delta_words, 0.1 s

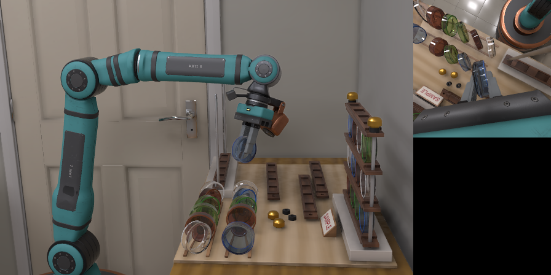R 95 387 1474, -29 94 -20, -56 1 83, 22. Camera 560, -1 23 97, 100 3 0

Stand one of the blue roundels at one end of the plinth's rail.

R left 5 down 13 away 78 tipnear 3 ccw 18 tipleft 3 close 22
